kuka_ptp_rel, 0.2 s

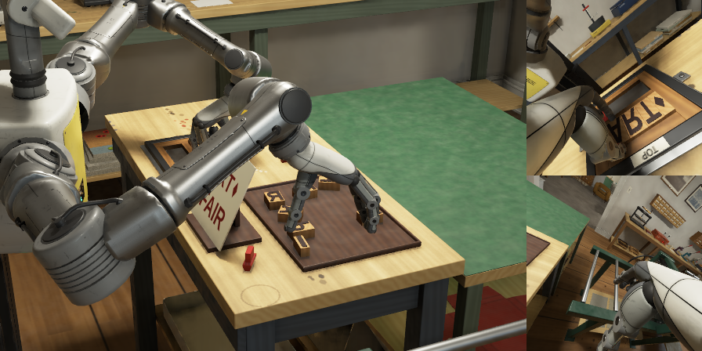R joints 61 92 -30 103 -93 82 -150, 560 -388 267, 0 0 -100, 100 0 0, 104, tips 9 -10 133, 25 112 135, 7 113 135, -11 113 131. L joints 82 92 -90 121 128 -92 -123, 394 415 34, -1 0 -100, 96 28 0, 28, tips 14 -20 134, 16 -80 135, 7 -48 67, -11 -46 61. Torso joints 635. Base. Camera 355 -1580 928, 8 90 -44, 100 -9 0

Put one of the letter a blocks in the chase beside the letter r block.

L: GRIP(14.6)
L: SET_thumb({thumb_x 1.0, thumb_y 21.1, thumb_z 4.0})
L: SET_index({index_x -3.2, index_y -19.8, index_z 4.3})
